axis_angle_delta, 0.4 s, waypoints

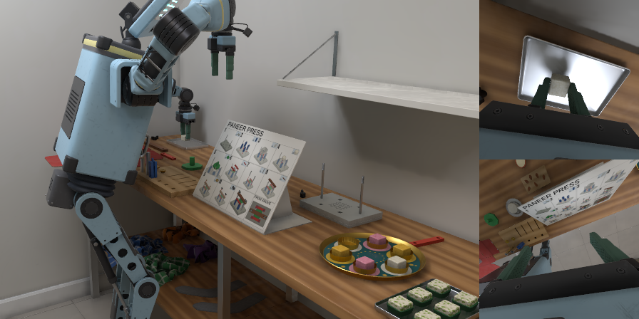R 290 -320 442, 0 0 -100, 0 -100 0, 110. L 466 571 44, 0 -1 -100, 25 -97 1, 33. Base. Camera -369 -1890 603, 41 88 -25, 91 -42 2

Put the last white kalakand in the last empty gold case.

right position: 0.0 0.0 0.0
left position: -1.3 -7.4 6.5; rotation: 0.02 -0.07 -1.00 1.9; gripper: 3.3
base: 0.0 0.0 0.0
